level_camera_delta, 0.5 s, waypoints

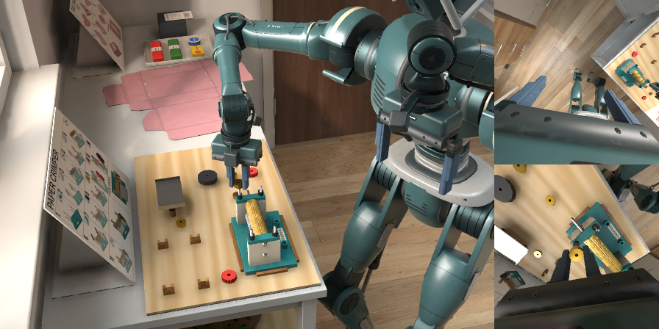R -57 914 1196, 0 100 -1, 95 0 -32, 24. L 238 587 789, 0 100 0, -66 0 75, 110. Base. Camera 1065, -2 58 81, 100 4 0

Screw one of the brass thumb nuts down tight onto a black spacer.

R500505501500500500490 L500500500 B500500500
